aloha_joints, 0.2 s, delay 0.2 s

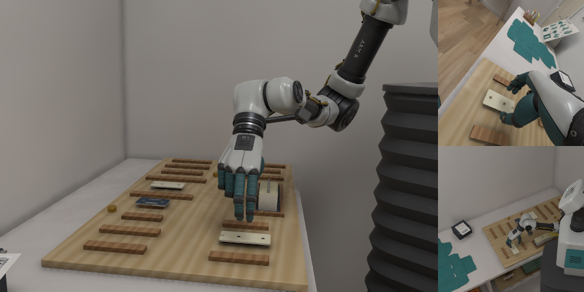R joints -12 27 120 39 -68 -20, 371 -265 81, 1 1 -100, 84 54 2, 49, tips 15 15 124, 24 79 126, 7 79 125, -10 40 66, -22 39 60. Torso joints 443. Base. Camera 907 210 341, -68 -71 -20, -72 69 2
[-0.217, 0.467, 2.089, 0.688, -1.189, -0.349, 0.51, 0.015, 0.015, 0.124, 0.024, 0.079, 0.126, 0.007, 0.079, 0.125, -0.010, 0.040, 0.066, -0.022, 0.039, 0.060, 0.443, 0.000, 0.000, 0.000]

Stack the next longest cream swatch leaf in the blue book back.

[-0.167, 0.447, 2.022, 0.755, -1.216, -0.487, 0.51, 0.015, 0.015, 0.124, 0.024, 0.079, 0.126, 0.007, 0.079, 0.125, -0.010, 0.041, 0.065, -0.022, 0.039, 0.060, 0.443, 0.000, 0.000, 0.000]
